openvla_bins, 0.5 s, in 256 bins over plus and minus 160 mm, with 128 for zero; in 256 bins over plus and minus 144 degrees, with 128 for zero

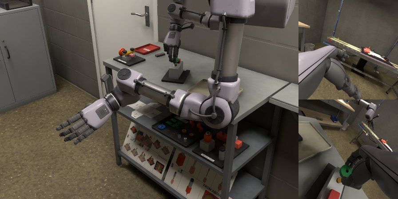R 133 -214 1621, 3 87 48, -35 46 -82, 34, tips 14 22 124, 23 70 125, 5 71 125, -12 42 56, -28 40 51. L -260 76 1025, -83 41 39, 24 -37 90, 96, tips 15 12 123, 26 -105 124, 5 -106 125, -16 -106 122, -40 -102 103. Base. Camera 734, -4 -87 -49

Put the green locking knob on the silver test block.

129 136 132 128 128 128 51 129 128 128 128 128 128 128 128 128 128 129 128 128 129 127 128 128 128 128 128 128 255 128 128 128 128 128 128 128 128 128 128 128 128 128 128 128 128 128 128
